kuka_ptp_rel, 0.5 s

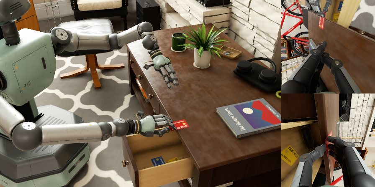R joints 81 17 -106 77 5 -16 89, 754 135 186, 68 69 -26, 18 18 97, 0, tips 0 -11 145, 23 6 147, 0 7 147, -23 7 147. L joints 46 59 -18 100 -71 -10 78, 666 334 270, 68 -41 -61, -52 31 -79, 0, tips 0 -24 136, 23 -12 156, 0 -32 156, -23 -9 156. Torso joints 200. Camera 1118 -748 1055, -40 70 -59, 88 48 -3

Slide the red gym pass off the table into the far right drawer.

R: PTP_REL {A1 3.85, A2 8.63, A3 1.06, A4 12.69, A5 -6.40, A6 -3.55, A7 1.92}
R: SET_thumb({thumb_x 0.0, thumb_y 1.9, thumb_z -2.0})
R: SET_index({index_x 0.0, index_y -1.7, index_z -1.0})
R: SET_middle({middle_x 0.0, middle_y -1.2, middle_z -1.4})
R: SET_ring({ring_x 0.0, ring_y -1.7, ring_z -1.1})
L: PTP_REL {A1 -0.38, A2 0.04, A3 0.06, A4 0.02, A5 0.30, A6 0.00, A7 -0.17}
L: SET_thumb({thumb_x 0.0, thumb_y -1.3, thumb_z -0.4})
L: SET_index({index_x 0.0, index_y 2.3, index_z -1.2})
L: SET_middle({middle_x 0.0, middle_y 0.5, middle_z -1.1})
SET_torso({t1 2.0})
